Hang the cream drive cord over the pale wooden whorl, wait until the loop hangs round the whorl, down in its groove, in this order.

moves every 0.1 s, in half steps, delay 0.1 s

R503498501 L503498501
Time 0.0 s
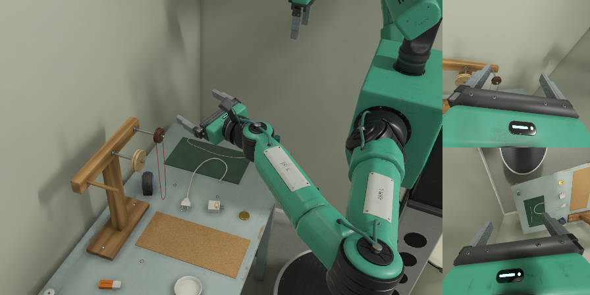C539 R567644572501600500459501409110e640588629 L488654478432507573570477567110e564648353

B499501496
B497505485
R504500500 B495511471
B493516458
B491520447
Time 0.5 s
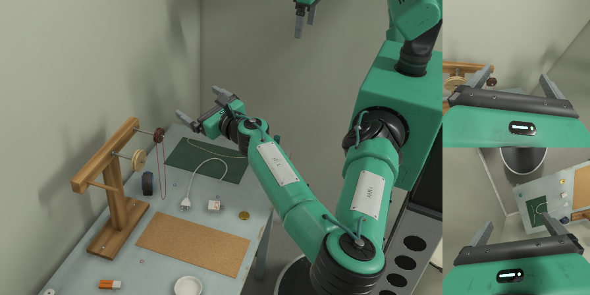C539 R572644574501600500453501412110e646588626 L487654485437507578575477562110e557648354

B489524438
B488526432
B488527429
B489527429
B489526432
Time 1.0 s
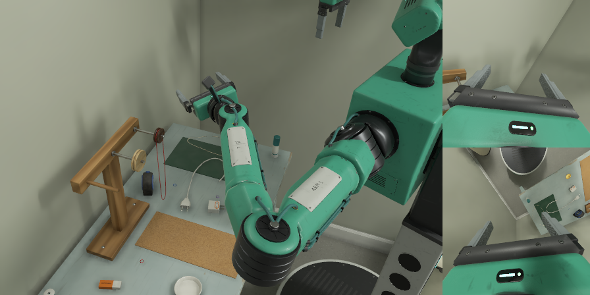C539 R592644572501600500433501426110e676588607 L488654507459507591588477542110e525648363

B490523438
B491519447
B493515458
B495511472
L504498500 B497505486
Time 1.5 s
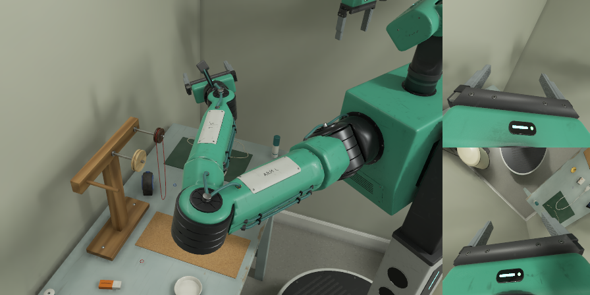C539 R608644569501600500419501441110e699588583 L493654526478507597594477523110e498648379

hold
hold
hold
hold
hold
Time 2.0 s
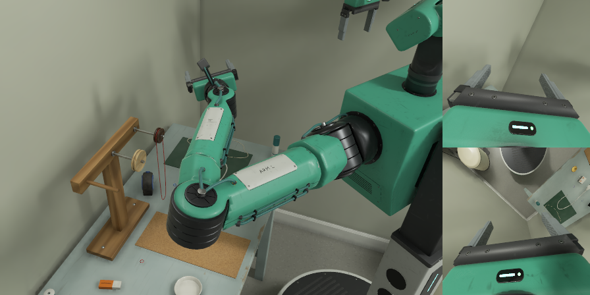C539 R609644569501600500418501442110e701588580 L494654527479507598595477522110e495648381

hold
R506500504501504502500
R510502515500512504500
R515504526499520507500
R523508536500530509500
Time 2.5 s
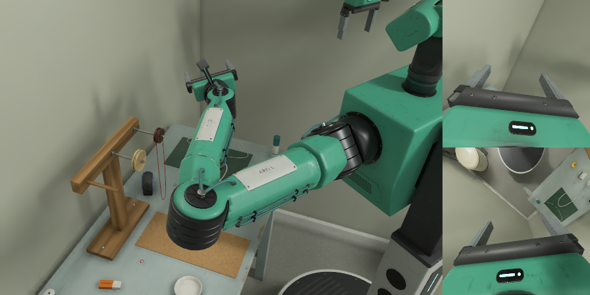C539 R609644570499600500415499447110e702589580 L493654527479507598595477522110e495648381

R529512544499538512500
R535516550498546517500
R539520559496554518500
R544526563492560520500
R547536561491564522500
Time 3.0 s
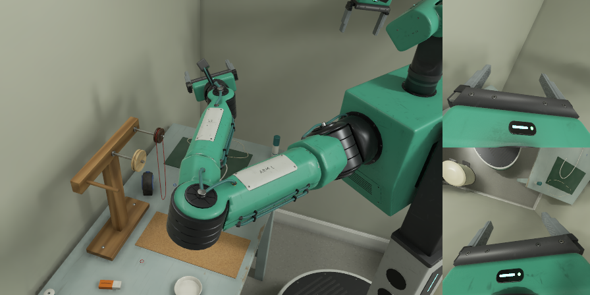C539 R618649584485599500402485489110e717597580 L493654527479507598595477522110e495648381

R548542558488568524500
R545548553482568525500
R541556549477568525500e571586495
R534564539473566527500e566592493
R525568527469564527500e560600494
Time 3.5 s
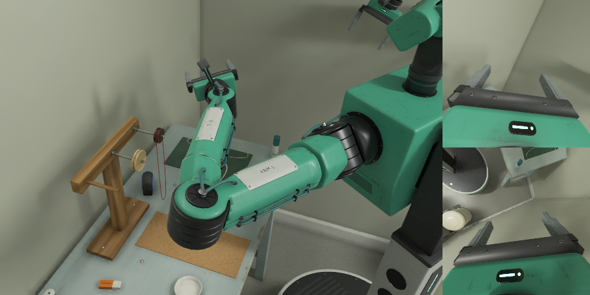C539 R629663600462593501422468553110e739618579 L494654527479507598595477522110e495648381

R515570517466562526500e549606495
R504568507465556527500e538610496
R492564497462550526500e528606497
R481560489461544525500e518604500
R475554482460540523500e511598499
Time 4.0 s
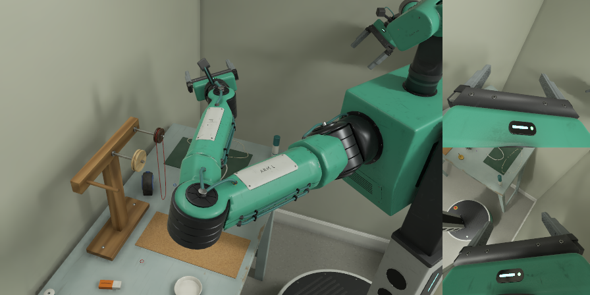C539 R630682603439579497470481594110e751648578 L494654527479507598595477522110e495648381

R469546475462534522500e502590499 Le498504501
R466538473465528520500e496586500
R465526471469520518500e494574501
R469524471472516515500e489564501
R474516475477512512500e489552501
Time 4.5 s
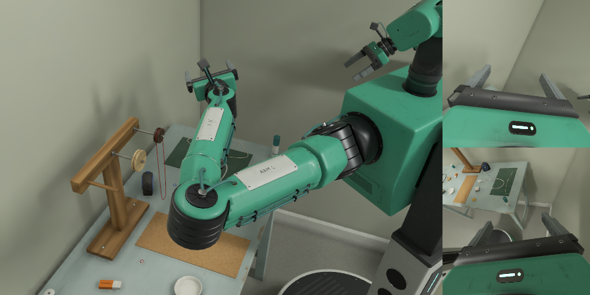C539 R621693596424564491498512599110e751673578 L494654527479507598595477522110e495648381

R480508479482510509500e491538500
R487506484488506506500
R494502492495502503500
hold
hold
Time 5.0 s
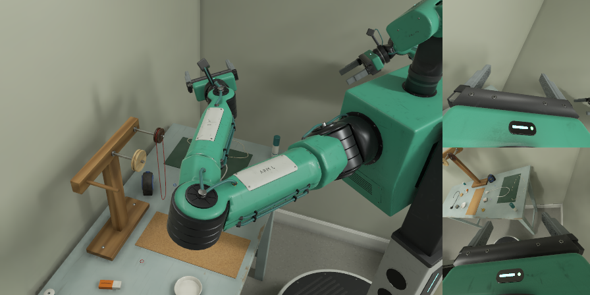C539 R616695593420558488504524597110e749682578 L494654527479507598595477522110e495648381

hold
hold
R504498498
R504496495
R504498495
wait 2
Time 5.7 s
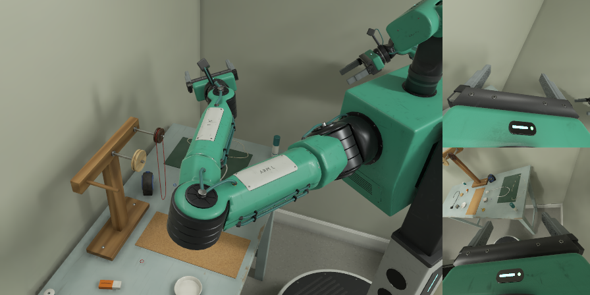C539 R617695592420558488504524597110e750681578 L494654527479507598595477522110e495648381

R499500498500500500460 L507498501502502499460
R496502500500500500460 L513500503502506499460
R489506501500500500460 L522500507504512498460
R483510502499502498460 L532500510505516497460
R475514504499502498462 L543500514505522497473
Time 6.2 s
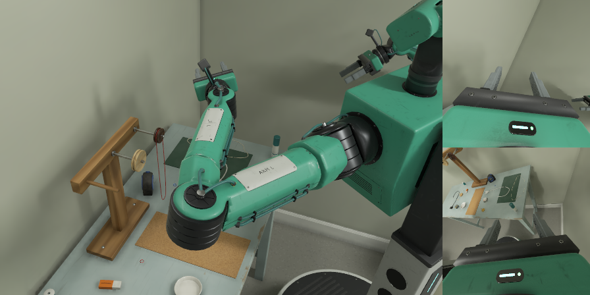C539 R615696593420558488504524597066e748683579 L496654528484506599596476517055e494649381

R469516505 L551502516507528496500
R464520505501502497500 L559504519507532496500
R463520503500502496500 L561506518507532496500
R473514500 L544506511504524495500
R487508500 L527502504502514499500
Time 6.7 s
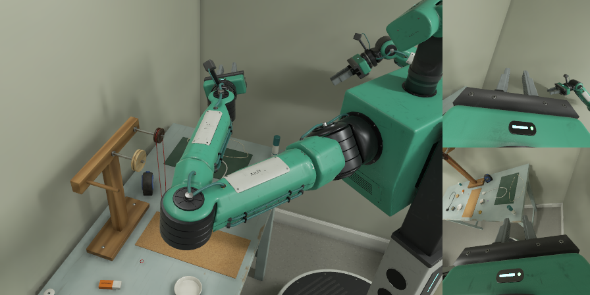C539 R606701594421560489506525597028e737696585 L510656534510500600596472491028e489656387

R493504499502500499500 L521500498500510500500
R495504498 L520502499500508500500
R493504499499502498500 L517504502502508499500
R491504500 L514502502502508499500
R491504500 L513502500502508499500
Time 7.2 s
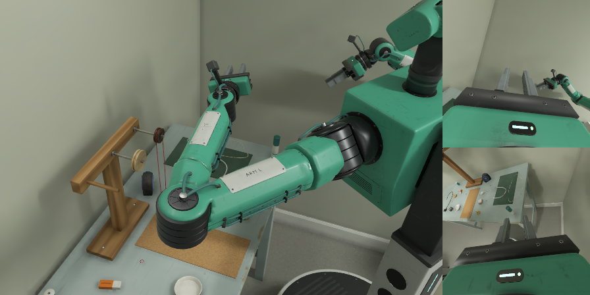C539 R603704594422561490507525597028e733700587 L516657535520498598594471480028e487659390

R493504499 L518502500502508499500
R491506500 L521502501500510500500
R485510501501502497500e476514510 L525506505498514501500
R479512499e469524514 L527510509499518503500e485506523
R476514501498500496500 L534508509497522504500
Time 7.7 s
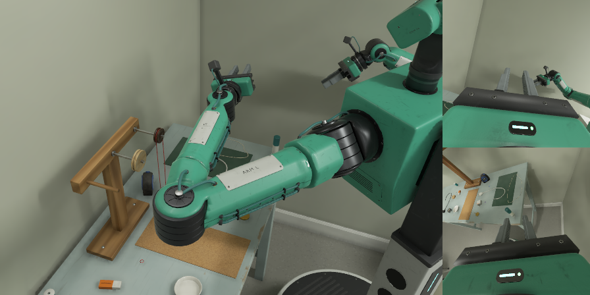C539 R599705595422562490508524597028e729702588 L520658536528498596592471472028e486661392

R474514502500502496500 L538510517495528507500
R469522500500504496500 L540522525490534512500
R464522500500502496500 L524526533487532518500
R465524502499502494500 L500526536486526521500
R467522501500504496500 L487524536485522523500
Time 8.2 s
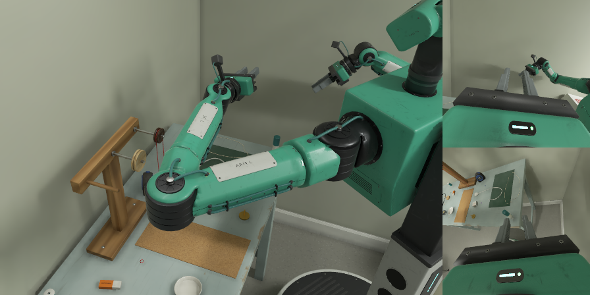C539 R591711596425565491510525596028e718709591 L527662542549507587585476453028e480660403

R467522497500504496500 L482522539484520526500
R469520496499502494500 L478520540485518528500e479470569
R469522500499502494500 L476520541485518528500
R469522500500504496500 L476520541482518527500
R468522499500504496500 L477522543482518527500
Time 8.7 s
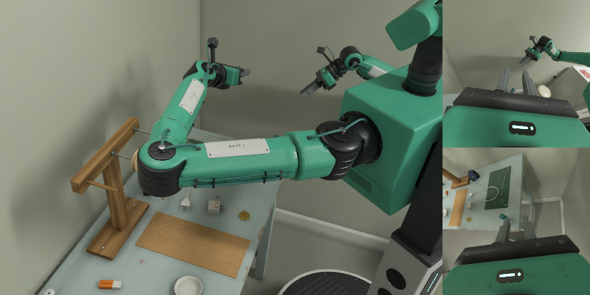C539 R581718596428569493514525596028e706715594 L522669554561532573579488440028e474654421

R468522499499504494500 L477520543485518528500
R468522499499502494500 L476520541485518528500
R468522499501504493500 L478526540484518526500
R468526499500504491500 L477530539484518526500e503472580
R464526496499506489500 L476540537486518525500e506476578
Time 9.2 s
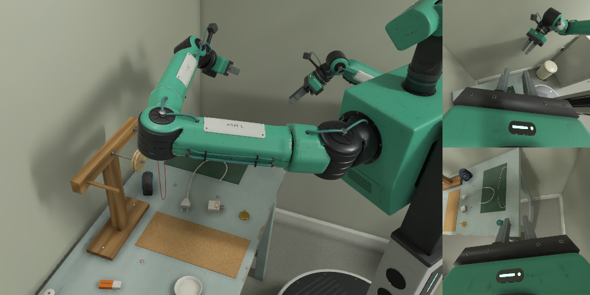C539 R571725596433574495519524595028e695719595 L515676566561558555569497427028e472647442

R461528495498508487500 L473552534488516524500
R459532494498510483500 L471566531488514524500
R455534492498510479500 L469578527490514523500
R452538491497512477500 L469590523490514521500
R452538489498512474500 L466596522489512519500e511516560
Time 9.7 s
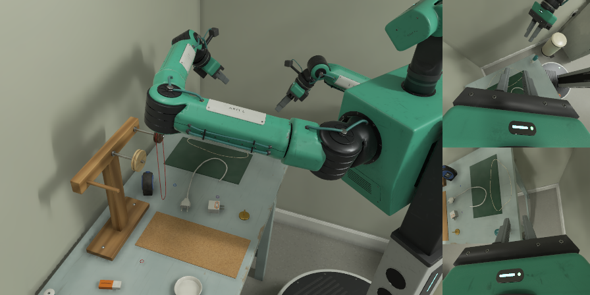C539 R560734595444583498530523593028e677721596 L506693575552577537556501417028e474645461

R452538489498514474500 L466600522490512521500
R452540491498514474500 L468600521490512521500
R452540489498514474500 L468600521490512521500
R450538490498514474500 L468600521490512521500
R450540490498514474500 L468602521490512521500
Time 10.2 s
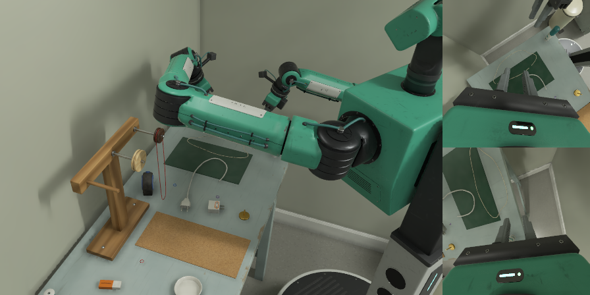C539 R546745593466594501546516587028e653720594 L496721582541588523545502411028e477652477

R452540491498512474500 L469600523492512520500e529538570
R455536492496512475500 L471594522491510518500
R460532492498512479500 L472584519491510518500
R466526491498510483500 L479570515494508514500
R474520493499508485500 L484556513496506513500
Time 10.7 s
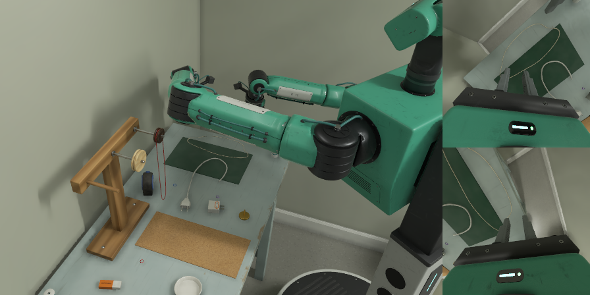C539 R532757591490600501559505580028e629715587 L487748588527596510534500406028e485663494

R482514496499506489500 L488540508497506511500
R489508497500504496500 L494524505
R496502500501502497500 L499512503499502503500
R499500498
hold
